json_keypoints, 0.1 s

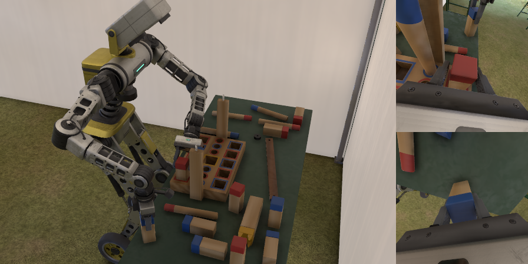R 354 -530 86, 0 0 -100, 54 -84 0, 44. L 378 -229 109, 1 -86 -51, -100 -1 -1, 56. Base. Camera 830 -1422 1162, -25 78 -57, 95 31 0
{"right": {"points": [354.7, -530.3, 205.8, 337.0, -503.0, 85.8, 371.9, -557.3, 85.7]}, "left": {"points": [377.1, -125.7, 169.4, 340.5, -229.5, 108.2, 416.2, -229.0, 109.1]}, "base": [0.0, 0.0, 0.000]}

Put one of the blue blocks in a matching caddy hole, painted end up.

{"right": {"points": [355.5, -530.1, 207.7, 341.3, -508.2, 87.8, 369.5, -551.9, 87.7]}, "left": {"points": [377.0, -124.9, 170.6, 340.4, -228.5, 109.3, 416.1, -228.1, 110.1]}, "base": [-0.1, 0.0, 0.000]}
